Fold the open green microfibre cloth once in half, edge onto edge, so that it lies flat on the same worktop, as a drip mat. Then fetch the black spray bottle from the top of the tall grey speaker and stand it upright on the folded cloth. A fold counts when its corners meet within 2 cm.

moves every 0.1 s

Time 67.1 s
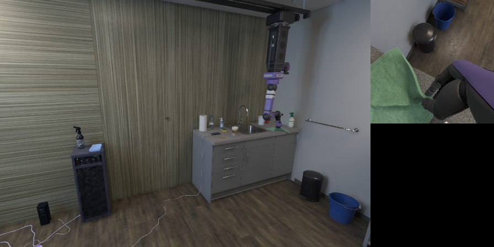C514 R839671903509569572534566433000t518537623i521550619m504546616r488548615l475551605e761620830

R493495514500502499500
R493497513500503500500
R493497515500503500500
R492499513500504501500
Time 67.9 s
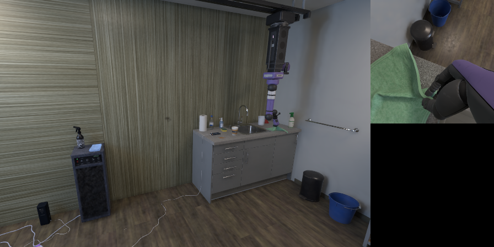C514 R834669912513568572528567432000t518537623i521550619m504546616r488548615l475551605e772622840

hold
hold
hold
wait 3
R496501510501501501500
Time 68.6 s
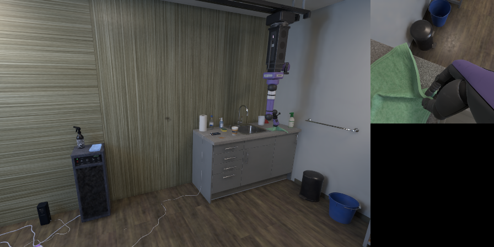C514 R834669912513568572528567431000t518537623i521550619m504546616r488548615l475551605e773622840

R493503521501503503500
R490504532501503503500
R489506536501504503500
R487511534499504504500
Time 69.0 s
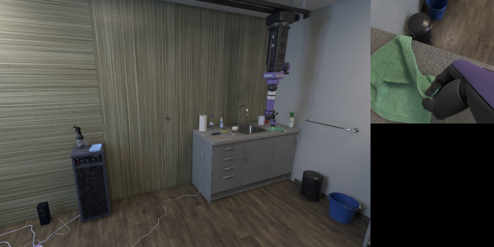C514 R830671925514568572521569431000t518537623i521550619m504546616r488548615l475551605e775621848

R487516533497504504500
R488521530494503504500
R488524525492503503500
R491520522492502502500
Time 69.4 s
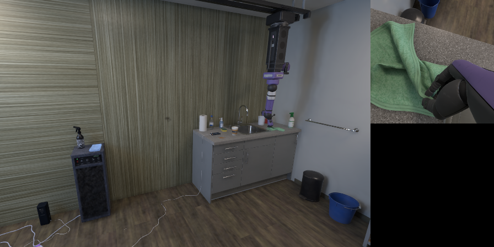C514 R825680936514575565514564424000t518537623i521550619m504546616r488548615l475551605e778620861

R492515517493501501500
R496508510496501501500
R498503504
hold
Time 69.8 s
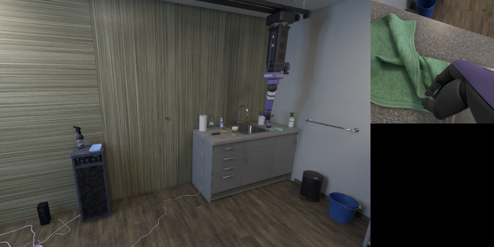C514 R823683940514578561513560421000t518537623i521550619m504546616r488548615l475551605e778618869

hold
hold
R502492494503499499500
R505484488507498499500
R508479481509498498500
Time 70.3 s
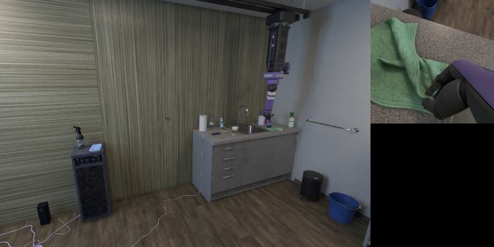C514 R824680938513575565514563424000t518537623i521550619m504546616r488548615l475551605e778619864

R510477478509497498500
R512478475507497497500
R514481472505497497500
R515487470502498497500
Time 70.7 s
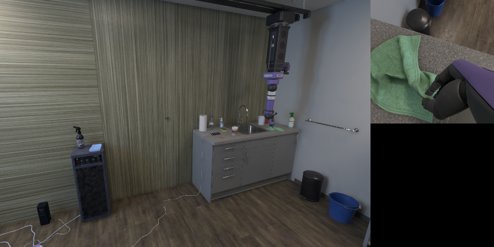C514 R829671928513567573520570432000t518537623i521550619m504546616r488548615l475551605e776621851

R516494468500498497500
R516502470497498497500
R515508470495498498500
R513509477495499499500
